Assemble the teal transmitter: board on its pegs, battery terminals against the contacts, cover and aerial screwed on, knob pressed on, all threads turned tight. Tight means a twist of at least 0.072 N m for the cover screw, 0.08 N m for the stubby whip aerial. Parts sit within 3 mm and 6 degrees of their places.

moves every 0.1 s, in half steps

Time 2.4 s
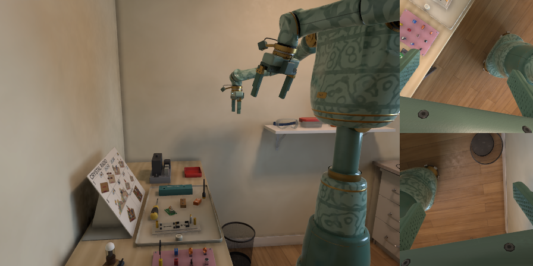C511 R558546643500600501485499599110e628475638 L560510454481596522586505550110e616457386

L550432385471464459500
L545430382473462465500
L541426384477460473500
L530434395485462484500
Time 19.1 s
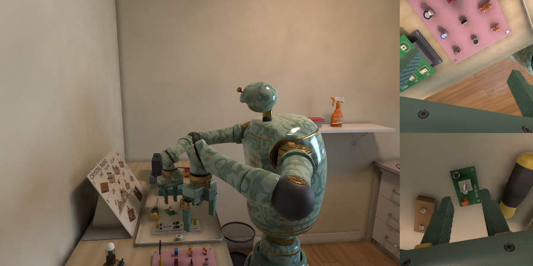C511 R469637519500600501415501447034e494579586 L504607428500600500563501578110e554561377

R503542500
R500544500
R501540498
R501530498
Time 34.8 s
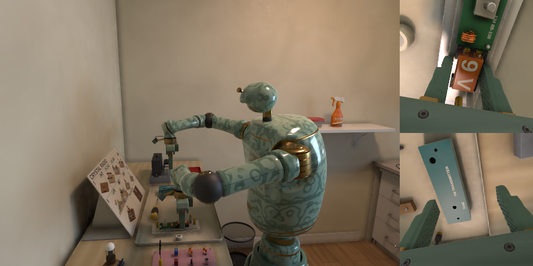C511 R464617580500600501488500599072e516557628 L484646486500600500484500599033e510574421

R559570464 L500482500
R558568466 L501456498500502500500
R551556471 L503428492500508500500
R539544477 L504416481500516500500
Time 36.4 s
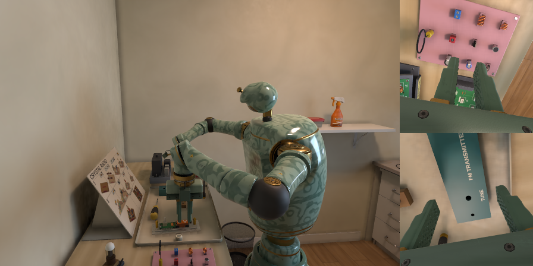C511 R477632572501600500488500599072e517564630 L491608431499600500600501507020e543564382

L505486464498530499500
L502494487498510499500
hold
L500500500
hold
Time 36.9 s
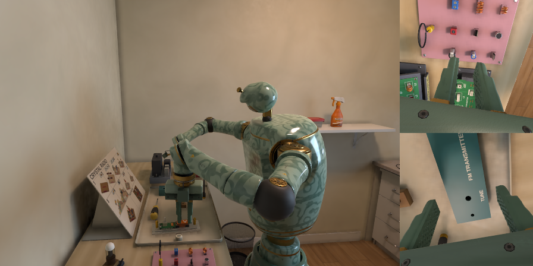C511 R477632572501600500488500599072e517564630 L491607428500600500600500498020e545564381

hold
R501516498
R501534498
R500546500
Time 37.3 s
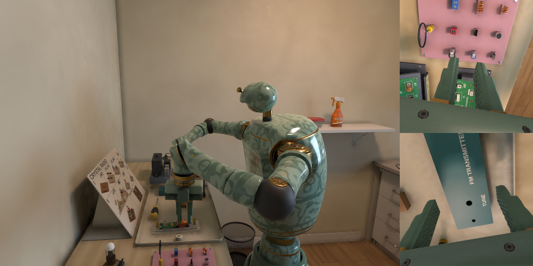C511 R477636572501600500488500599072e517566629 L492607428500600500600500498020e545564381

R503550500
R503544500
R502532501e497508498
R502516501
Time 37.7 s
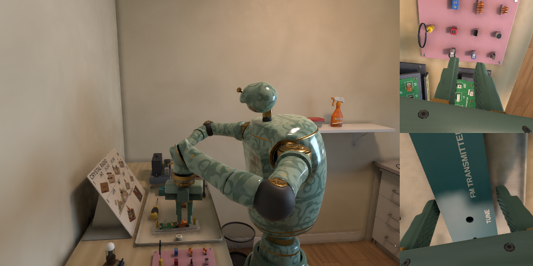C511 R477646572501600500488500599072e516569628 L491607428500600500600500498020e545564381

hold
hold
R500498500500500500495
hold
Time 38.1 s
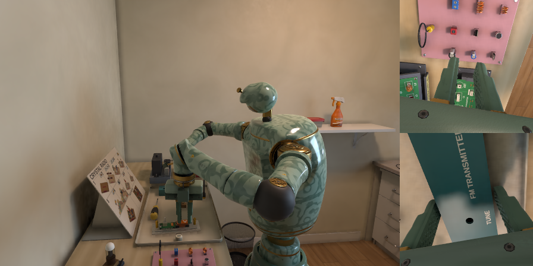C511 R477646572501600500488500599067e516569628 L491607428500600500600500498020e545564381

R500500500500500500495
hold
R503498500500500500495
hold
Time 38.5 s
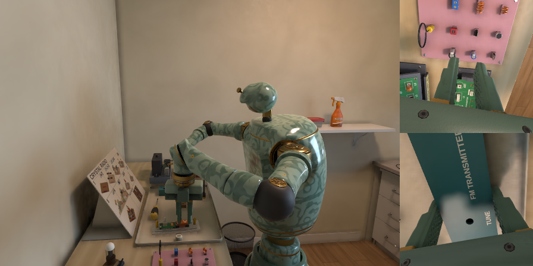C511 R477646572501600500488500599058e516569628 L491607428500600500600500498020e545564381

R500498500499500502495
hold
hold
hold
R501474496500494500500
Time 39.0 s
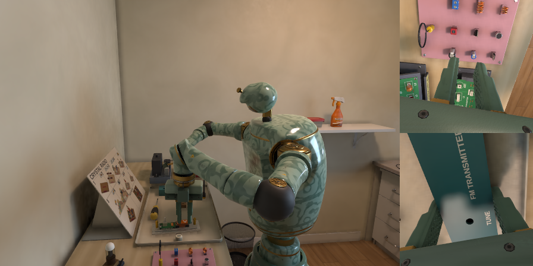C511 R477646572500600500488500599058e516570628 L491607428500600500600500498020e545564381

R501452486500482500500
R497452460500450500500
R493464435500420500500
R491472421500406500500
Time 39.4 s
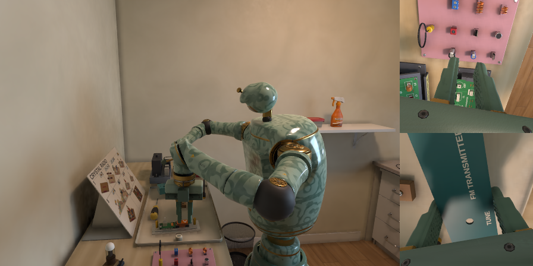C511 R476637564501600500454500589058e512567624 L492607428500600500600500498020e545564381

R491476421499404502500
R493478422499404502500
R493480422499404502500
R493480422500404500500
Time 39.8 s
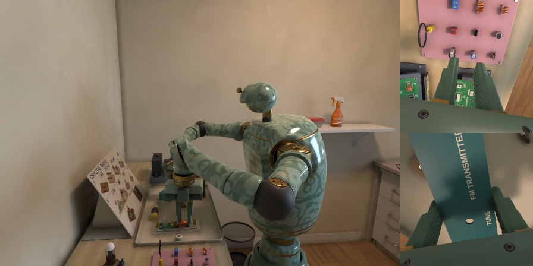C511 R474632547501600500406501535058e502568612 L491607428500600499600500498020e545564381

R493480422499404502500
R494482421499402502500
R493486422499402502500
R493488422499404502500
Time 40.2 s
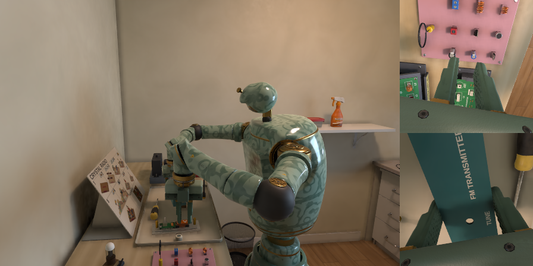C511 R472629530501600501407501463058e495570597 L491607428500600499600500498020e545564381

R493490422499404502500
R493492422499404502500
R493494422499404502500
R493496422500402500500
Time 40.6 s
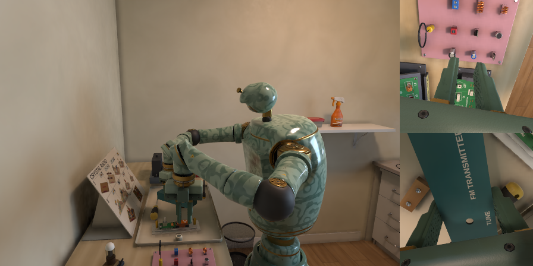C511 R470628513501600501455501411058e492574581 L491607428500600499600500498020e545564381

R493498425499406502500
R495506439497424500500
R497514458497444500500
R498512479499470502500
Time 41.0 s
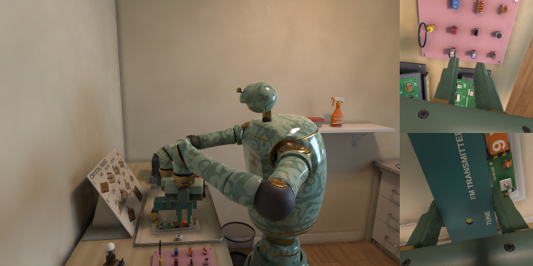C511 R469629500501600500512500401058e492579567 L491607428500600500600500498020e545564381

hold
R500498500500500500500
hold
hold
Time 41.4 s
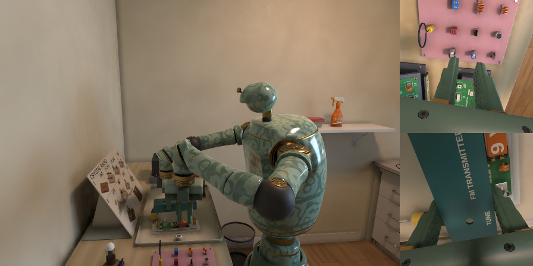C511 R469630499500600500516500401058e492580566 L491607428500600500600500498020e545564381

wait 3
R500498503
hold
hold
R502498501
hold
R502498497
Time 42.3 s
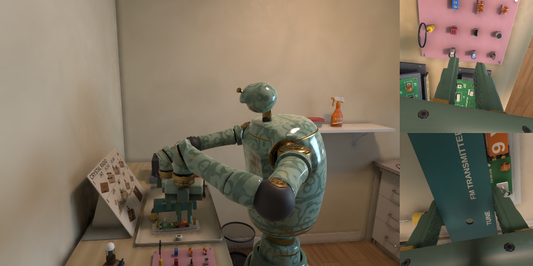C511 R468630499500600500516500401058e492580566 L491607428500600500600500498020e545564381

R506500479
R507502460
R511508446500498500500
R512516444
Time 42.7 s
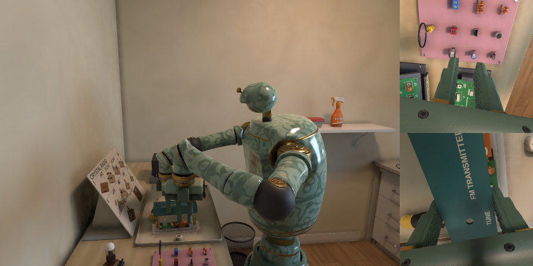C511 R470631491501600500516500401058e493580559 L491607428500600500600500498020e545564381

R509532462
R503544482
R502540494
R501526498
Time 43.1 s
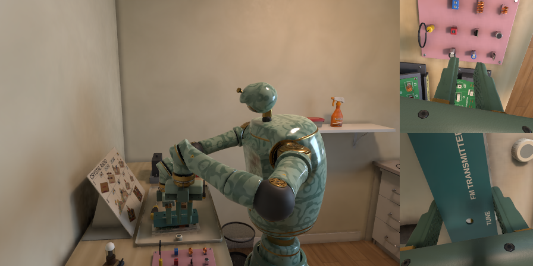C511 R471639486501600500516500401058e495585553 L491607428500600500600500498020e545564381

R503518500
R502516501
R502516501
R502514501
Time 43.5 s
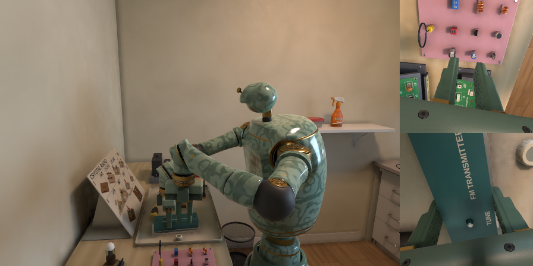C511 R471643486500600500516500401058e496587553 L491607428500600500600500498020e545564381

R503510502
hold
hold
R500510503
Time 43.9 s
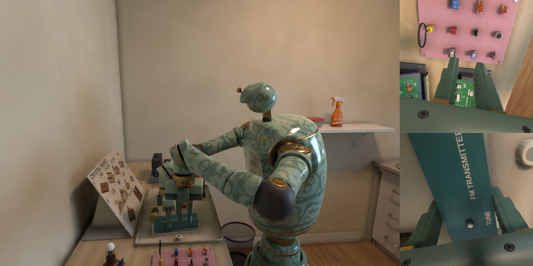C511 R470644486501600500516499401058e496588553 L492607428500600500600500498020e545564381

R500510500
hold
R503504500
hold
R504504501
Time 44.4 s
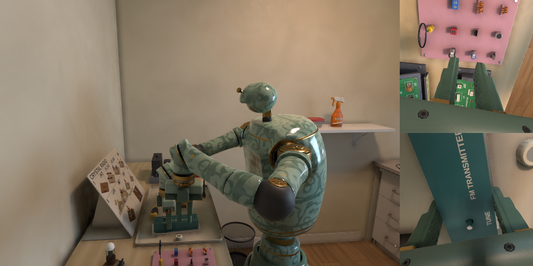C511 R470644486500600500516500401058e496588553 L491607428500600500600500498020e545564381

hold
hold
hold
R503504500500500500512
hold
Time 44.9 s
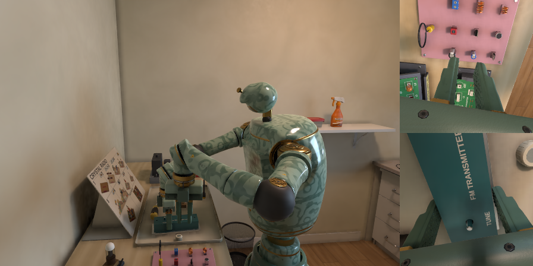C511 R471644486500600500516500401063e496588553 L491607428500600500600500498020e545564381

hold
hold
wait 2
R502486501 L498504519
R502464501 L497514550500498500500
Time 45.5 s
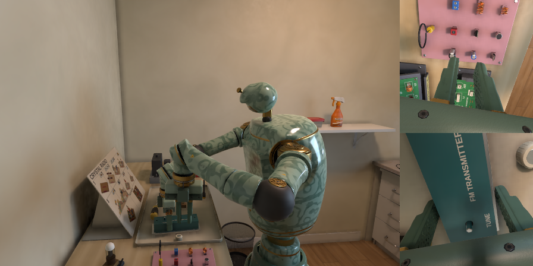C511 R471644486500600500516500401070e496588553 L491607429500600500600500499020e544564381

R499442512500504500495 L495522581500496500500
R496426529500512500500 L494526595500496500500
R492430554500522500495 L492526601500496500500
R489450582501534498500 L491526603502494501500
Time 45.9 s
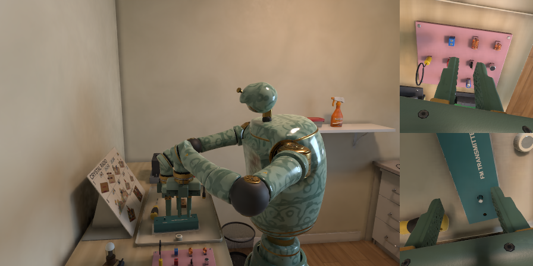C511 R470630492500600500507500400060e493579560 L490612448500600499600500501020e531566390

R486468599501540498495 L491528603502494501500
R486474602501542498500 L494528602500496500500e439520569
R486474602501544498495 L494528602500496500500
R484474602500544500500 L492526601502494501500
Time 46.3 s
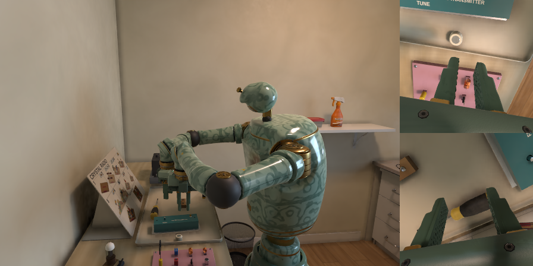C511 R467623513500600500477500403050e492573580 L488619470500600499600500505020e518569405

R485474604500544500496 L492528601502494501500
R485474604501544498500 L492528601502494501500
R486474602501544498500 L492526601502496501500
R486474602501542498500 L492526601502496501500
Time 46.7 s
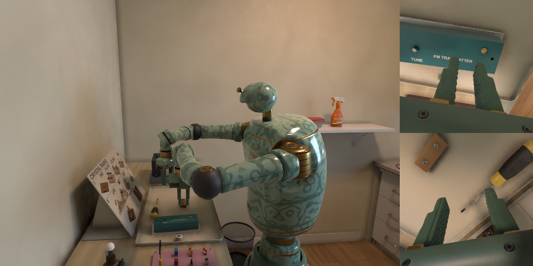C511 R464618535500600500446500416046e496568599 L486625492500600499600500509020e508572424

R486474602501542498500 L492528601502494501500e477524595
R485474601500544500500 L492528601502494501500e484528595
R485472601500542500500 L492528601502496501500
R488472600501542498500 L490528600502496501500
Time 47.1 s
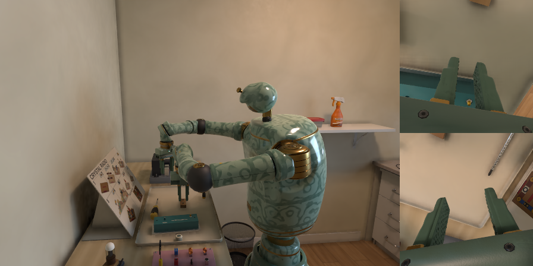C511 R460612557500600500423500437046e504563614 L484631514500600499599500513020e504576445

R488472600501542498500 L491526596502494501500
R485474601500542500500 L493522587
R485474601502542501500 L495516561502498501500
R486474599503542500500 L497506528
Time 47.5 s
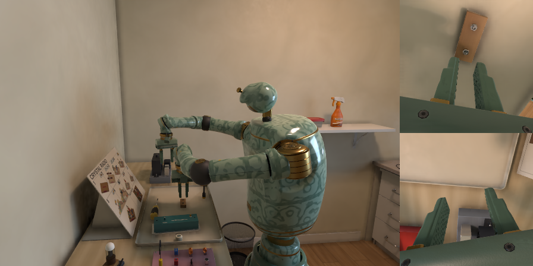C511 R458607576500600499408500461046e512560625 L482636531500600499599500516020e506579464

R488474593501540498500
R488476583500536500500
R492482561502526501500
R496492529502512501500
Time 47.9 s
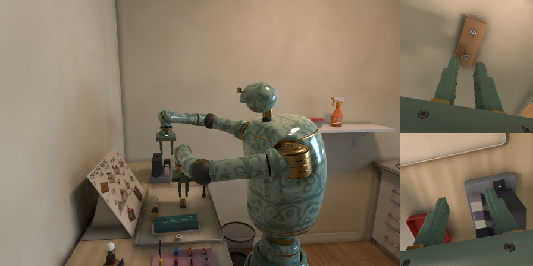C511 R455602597500600500401500490046e518558630 L482636533500600500599500516020e506579465

hold
hold
R501498498
R503498500
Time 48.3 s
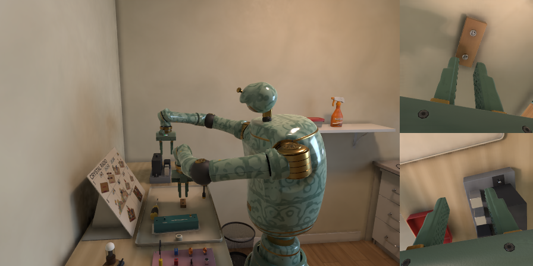C511 R455602598500600500400500491046e518558630 L482636533500600500599500516020e506579465

L500502500
L500514497
L501526498
L501530498
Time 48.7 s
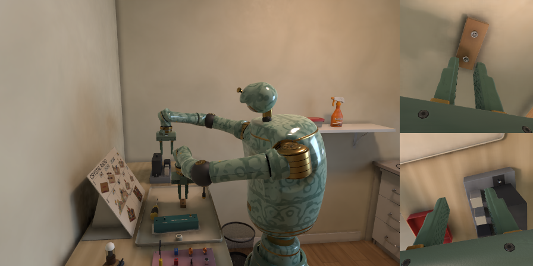C511 R455602598500600500400500491046e518558630 L482639533500600500599500516020e506581465

L501528498
L501526498
L500520500
L500510500
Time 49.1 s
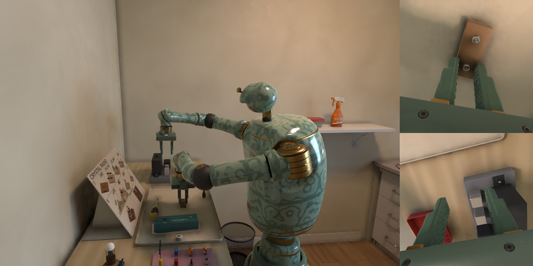C511 R455602598500600500400500491046e518558630 L482645533500600500599500516020e507584465

hold
L501502498500500500495
hold
L501502498499500502495
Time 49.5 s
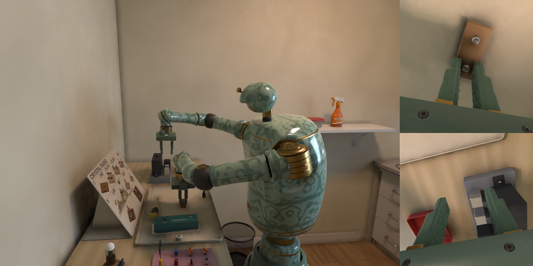C511 R455602598500600500400500491046e518558630 L482645533500600500599500516015e507585465

hold
L501502498500500500497
hold
L501502498500500500497
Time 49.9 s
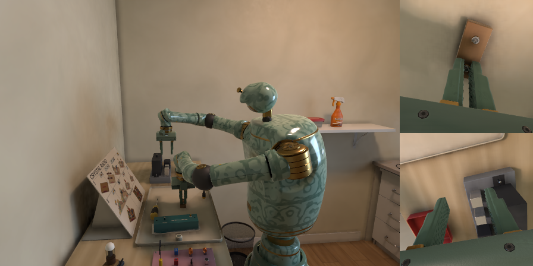C511 R455602598500600500400500491046e518558630 L482645533499600500599501516008e507584465

hold
hold
hold
L501478496
L503456490500498500500
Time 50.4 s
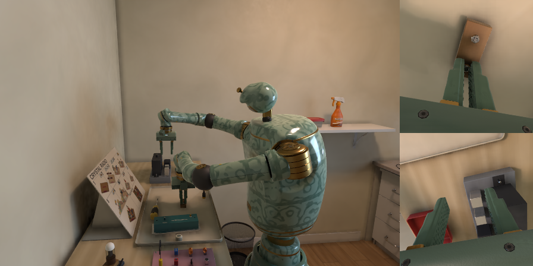C511 R455602598500600500400500491046e518558630 L482644532499600500599501516008e507584465

L513444462500492500500
L526448432500486500500
L531460411500482500500
L534472403498480499500
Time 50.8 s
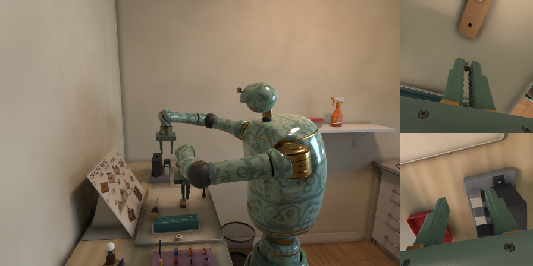C511 R455602598500600500400500491046e518558630 L485634522499600500597501523008e504576450

L535476399498480499500
L538478399500480497500e515480396
L536484397500478497500e524486398
L534494403498480499500e528490409
